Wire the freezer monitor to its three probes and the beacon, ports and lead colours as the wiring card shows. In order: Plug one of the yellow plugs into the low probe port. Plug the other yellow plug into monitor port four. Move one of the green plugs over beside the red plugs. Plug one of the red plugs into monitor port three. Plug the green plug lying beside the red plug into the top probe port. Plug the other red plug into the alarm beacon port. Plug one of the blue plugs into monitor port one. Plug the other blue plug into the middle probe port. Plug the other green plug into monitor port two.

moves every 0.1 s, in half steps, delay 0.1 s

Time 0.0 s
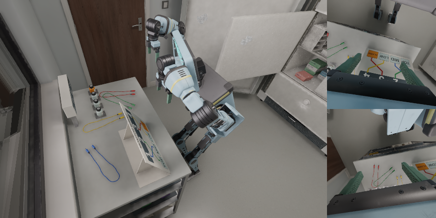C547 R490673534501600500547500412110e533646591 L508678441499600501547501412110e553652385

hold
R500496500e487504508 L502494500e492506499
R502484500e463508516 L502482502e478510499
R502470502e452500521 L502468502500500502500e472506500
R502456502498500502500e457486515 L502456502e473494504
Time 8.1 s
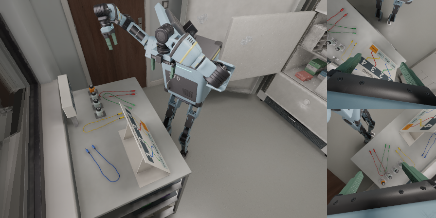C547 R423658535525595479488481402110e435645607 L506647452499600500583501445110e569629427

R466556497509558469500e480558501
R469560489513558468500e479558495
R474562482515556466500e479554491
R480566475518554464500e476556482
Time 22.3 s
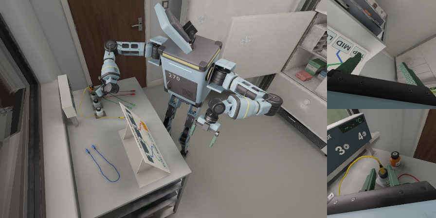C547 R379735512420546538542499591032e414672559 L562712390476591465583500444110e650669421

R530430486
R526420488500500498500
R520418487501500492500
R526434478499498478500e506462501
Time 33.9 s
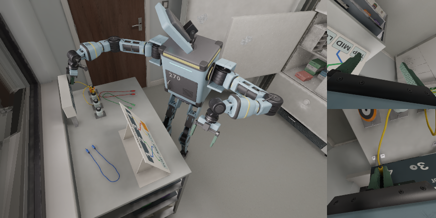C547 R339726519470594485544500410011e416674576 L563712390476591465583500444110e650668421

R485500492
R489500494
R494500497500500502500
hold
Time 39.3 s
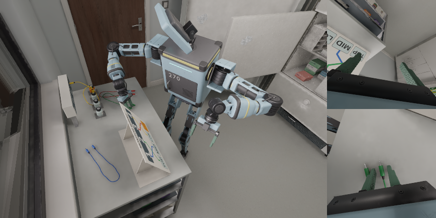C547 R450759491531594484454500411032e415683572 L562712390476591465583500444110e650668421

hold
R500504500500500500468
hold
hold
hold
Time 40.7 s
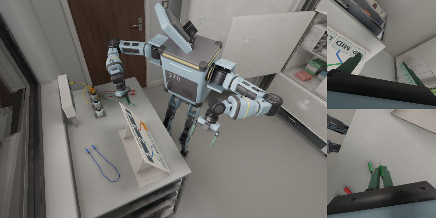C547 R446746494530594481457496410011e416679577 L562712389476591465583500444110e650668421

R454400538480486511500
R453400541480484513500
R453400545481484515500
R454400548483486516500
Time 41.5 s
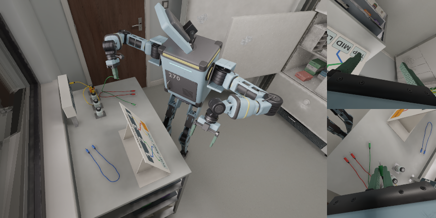C547 R426702513515591461482464409011e429674607 L562712390476591465583500444110e650668421

R469456568504488517500
R480494578510488512500
R491532584515488508500
R508560584519488505500e546522545
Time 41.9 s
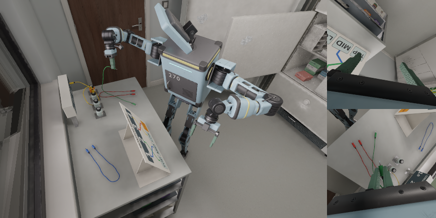C547 R420696529508593464495465407011e435676615 L562712389476591465583500444110e650668421

R522578580522488501500
R534586572523488495500
R541590563524486491500
R546596556522486487500e535504525
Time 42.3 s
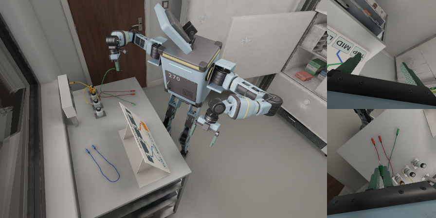C547 R425713546511597481504480402011e446680625 L562712390476591465583500444110e650669421

R551596552520486485500e531504523
R552596546519486485500e524494518
R555598541517486484500e515490510
R554596532515490484500e502494500
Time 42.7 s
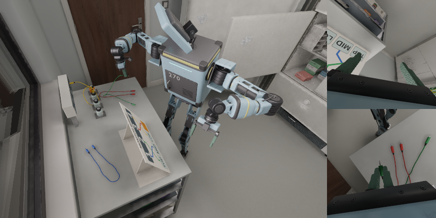C547 R436734557523597497514494401011e452680630 L562712390476591465583500444110e650668422

R549592524513494484500e489492494
R540580514508496487500e483496489
R527564508
R514544504
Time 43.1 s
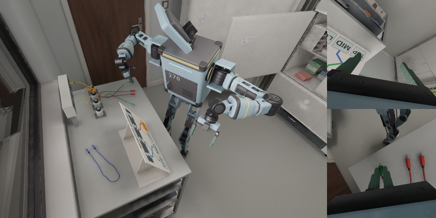C547 R446753562534594506518500402011e451678629 L562712390476591465583500444110e650669421

R504526501
R500512500
hold
R500500500
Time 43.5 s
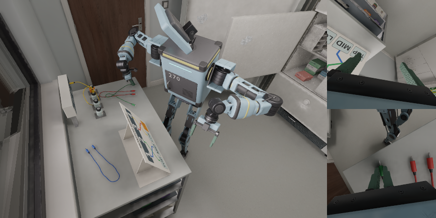C547 R447758562533594506518500402011e449678628 L562712390476591465583500444110e650669421

hold
hold
R500500500500500498521
hold
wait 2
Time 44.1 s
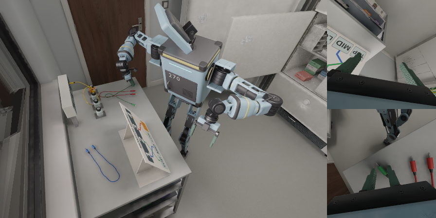C547 R448758562534594506518500402032e449678628 L562712390476591465583500444110e650669421

R500494500
R500486500
R498468498500500502500
R497448495e516504513
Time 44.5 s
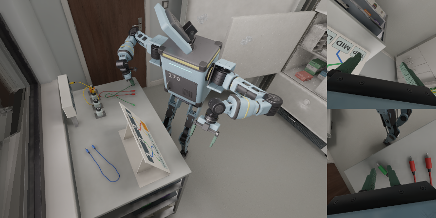C547 R447756562534594506518500402032e450678628 L562712390476591465583500444110e650669421

R486440484495494509500
R467444465489486521500
R448456446483476532500
R427470424480468541500e462508472
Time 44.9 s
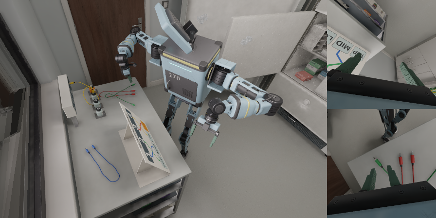C547 R442744557523597502525496403032e451678629 L562712390476591465583500444110e650668421

R418480415481464548500e453510465
R421484417482464550500
R436486432486470542500
R455488451491480531500
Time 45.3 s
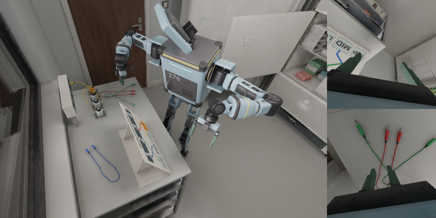C547 R426739539489599490551497414032e442679622 L562712389476591465583500444110e650669421

R474494472495490517500
R489498490497496508500
hold
hold
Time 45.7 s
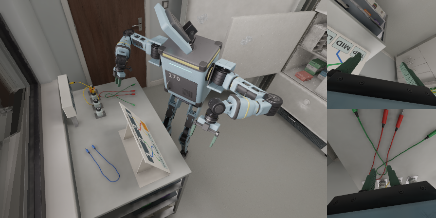C547 R421738534479597485557500418032e438678619 L562712389476591465583500444110e650669421

hold
R511502506501504490500
R525500512503510480500
R543500523507520469500
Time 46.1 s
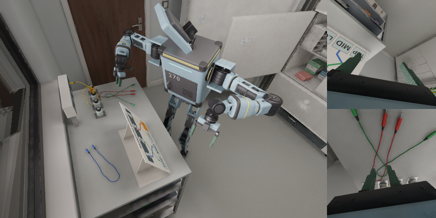C547 R422738535483598486556498417032e439678619 L562712389476591465583500444110e650669421

R560498531511528457500
R571496537516532448500e505508505
R577496540519534444500
R574498535522534447500
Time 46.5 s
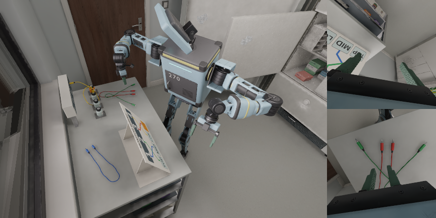C547 R436738542515599496534491407032e440679620 L562712390476591465583500444110e650669421

R568504529523530453500
R553516510518522464500
R535526495513514478500
R516528486508506489500
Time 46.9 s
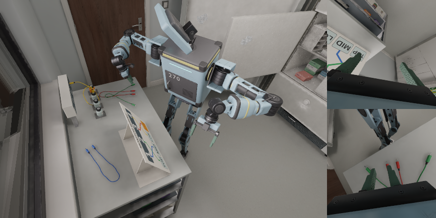C547 R449740546544590504513498401032e440678620 L562712390476591465583500444110e650669421

R506524485
hold
R500504498
hold
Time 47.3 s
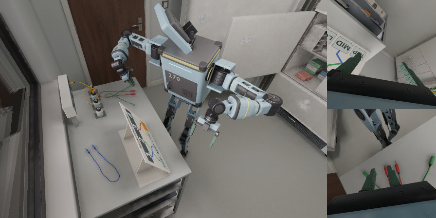C547 R451744544547588506512501401032e436678616 L562712389476591465583500444110e650669421

hold
R501510480
R502520460500498500500
R502532444500496500500
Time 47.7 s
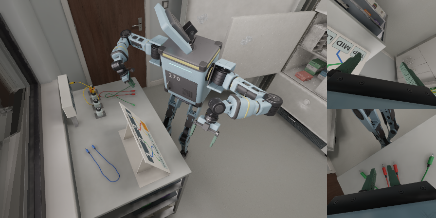C547 R451745541547588506512500401032e434678614 L562712390476591465583500444110e650669421

R503540440
R502546458498498500500
R501546482
R501536496
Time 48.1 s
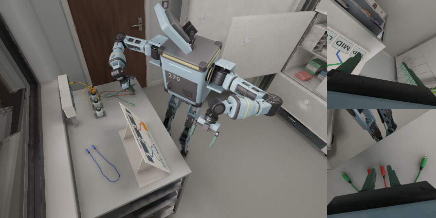C547 R452754531547588507514500401032e425678601 L562712389476591465583500444110e650669421

R500526500
R500514500
hold
hold
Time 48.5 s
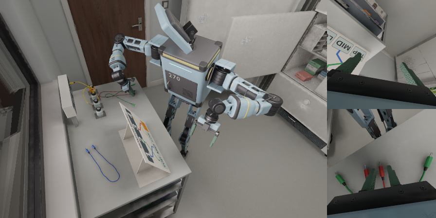C547 R452758531547588506514500401032e423679598 L562712390476591465583500444110e650669421

hold
R500506500500500500468
hold
hold
hold
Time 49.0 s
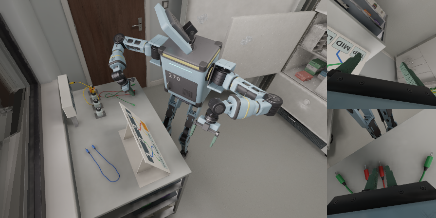C547 R452758531547588507514500401015e423679598 L562712390476591465583500444110e650669421

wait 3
R500498500
R500488500
R500466498
R502448498
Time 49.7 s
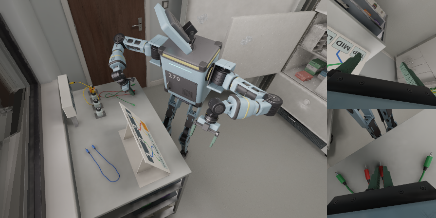C547 R451757531547588507514500401011e424679599 L562712389476591465583500444110e650669421

R504442488502506502500
R508444475505516507500
R513458451510530512500
R516472432514542514500e471486441
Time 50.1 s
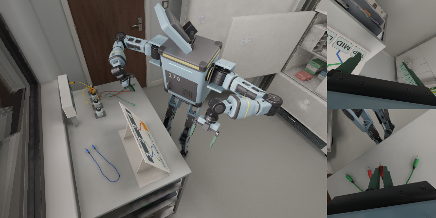C547 R452746528545589505508502400011e424677600 L562712390476591465583500444110e651669421

R504478418515552519500
R487476413515560520500
R470470419515564520500
R453458422511564520500
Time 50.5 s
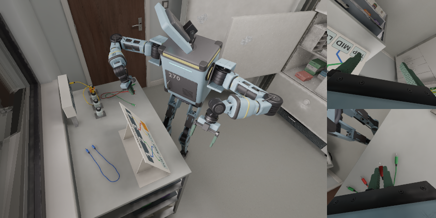C547 R453740511533594501470512405011e418674585 L562712389476591465583500444110e650668421

R443452433509564520500
R436448442507564519500e494470463
R427446459504566517500e499470480
R421442474502566516500
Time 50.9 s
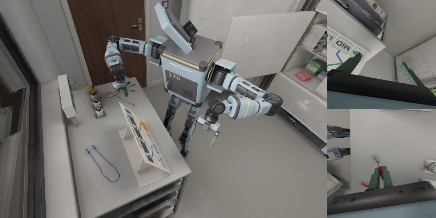C547 R441730496517598496428510432011e415669574 L562712390476591465583500444110e650668421

R415442487500566516500
R412442495498566516500
R409446500494566515500
R408454506492564515500
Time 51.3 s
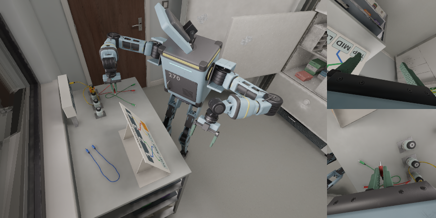C547 R423717492501600491403499476011e416665574 L562712390476591465583500444110e650668421

R406468518490564515500
R402480530488566514500
R400488535484564514500e508506538
R399492537482564511500e509506536
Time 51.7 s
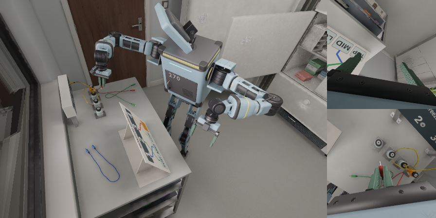C547 R402709495485598486404489526011e417665580 L562712389476591465583500444110e650668421

R400496535480562511500e508512529
R400500533478562511500e507514523
R399510523474560510500e504510515
R405522514474554510500
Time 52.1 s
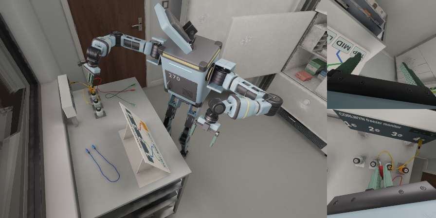C547 R380708503469594483428489569011e419667586 L562712390476591465583500444110e651668421

R417538504481542507500
R432550494485528506500
R451558489491514505500
R466560487496506501500
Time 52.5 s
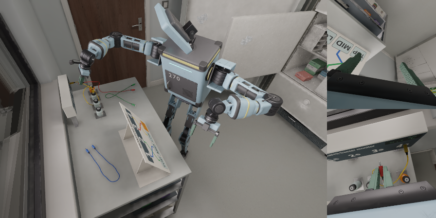C547 R361715504458589480455499589011e418669585 L562712390476591465583500444110e650668421

R479546489
R489530492
R495514495
hold
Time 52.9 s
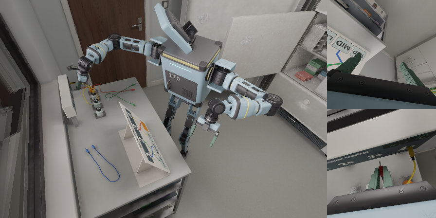C547 R355725502457588480458500591011e417671581 L562712390476591465583500444110e650668421

hold
hold
R490500497500498500500
R479500495500496500500
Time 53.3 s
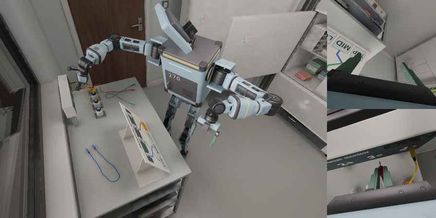C547 R355726502457588480458500591011e417671580 L562712390476591465583500444110e650668421

R481500493
R487500494
R489500494
R489500494
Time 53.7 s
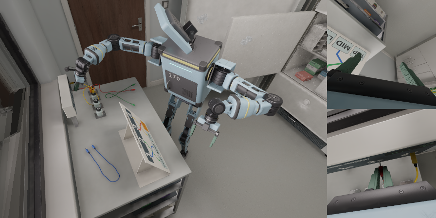C547 R351726501458588479456500590011e416671578 L562712390476591465583500444110e650669421

R491500495
hold
R496498497
hold
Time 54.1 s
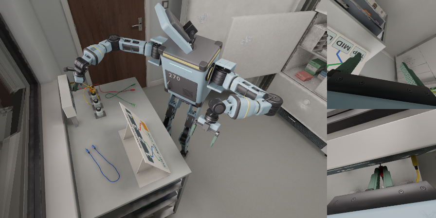C547 R350726500458588479456500590011e416671576 L562712390476591465583500444110e650669421

R494498497
R487500494
R479500489499500504500
R477502489
R474502488497500506500
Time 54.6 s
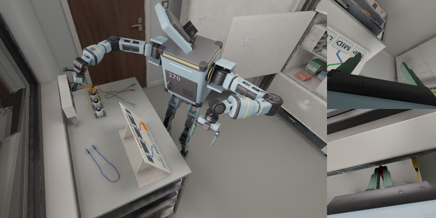C547 R349726499458589480456500590011e415671574 L562712390476591465583500444110e650668421

R474502488
hold
hold
hold
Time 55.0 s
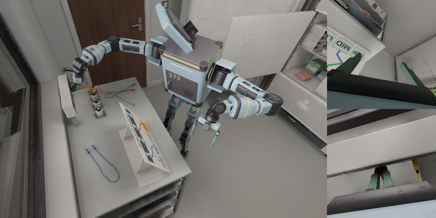C547 R348726499458588480456500590011e415671573 L563712390476591465583500444110e650669421

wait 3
R483502491
R489500494
R494500497497500504500
hold
R494500497
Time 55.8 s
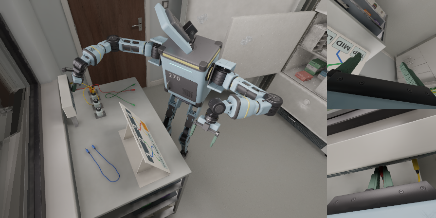C547 R348726499458588480456500590011e415671573 L562712390476591465583500444110e650669421

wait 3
R498500498500500502500
R502500500
hold
hold
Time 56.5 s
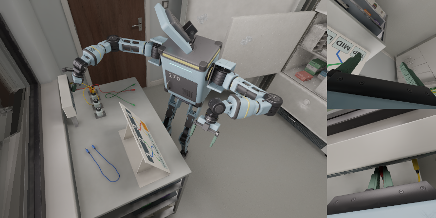C547 R348726499457588479456500590011e415671574 L562712390476591465583500444110e650669421

hold
R502500500500500498521
hold
hold
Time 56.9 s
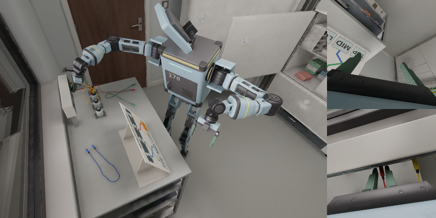C547 R348726499458588479456500590028e415671574 L562712390476591465583500444110e650668421

hold
R502496500
R504490503
R509476505
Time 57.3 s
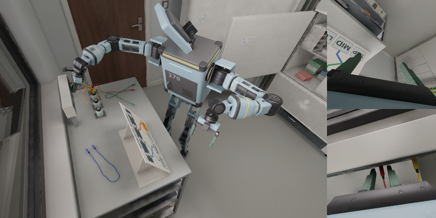C547 R349726499458588479456500590032e415671574 L562712390476591465583500444110e650669421

R519460511e505484521
R535450520501500494500
R554448530502502486500
R574452546503504478500
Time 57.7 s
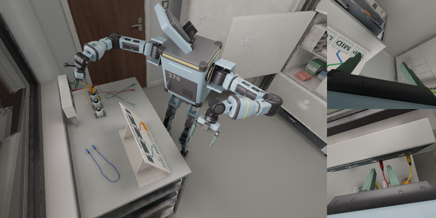C547 R355717502460590480456501590032e416668579 L562712390476591465583500444110e650669421

R590460558506504471500
R601472566507504465500
R609484567508506463500
R611492569510506463500
